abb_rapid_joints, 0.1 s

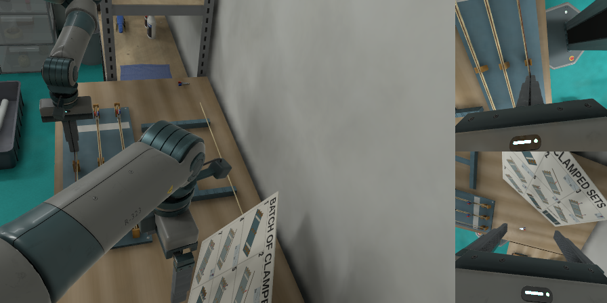R joints -7 97 -1 127 91 -80 37, 396 -494 303, 0 0 -100, 0 -100 0, 128. L joints 62 26 -112 132 -132 84 15, 309 84 64, 0 0 -100, -99 14 0, 1. Torso joints 863. Base. Camera 271 -829 917, 38 62 -69, 90 -41 14
T_ROB_R: MoveAbsJ [-6.7,96.6,-1.1,126.6,90.6,-79.8,36.8], vmax, fine, tool0;
T_ROB_R: g_MoveTo 128.0;
T_ROB_L: MoveAbsJ [61.5,26.2,-111.6,132.2,-132.3,84.2,15.3], vmax, fine, tool0;
T_ROB_L: g_MoveTo 1.4;
Set_torso [862.8];
Set_base [0.0,0.0,0.0];

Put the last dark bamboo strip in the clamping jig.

T_ROB_L: MoveAbsJ [61.3,26.3,-111.7,131.9,-132.5,84.0,15.1], vmax, fine, tool0;
T_ROB_L: g_MoveTo 0.4;
Set_base [0.0,-0.1,0.0];
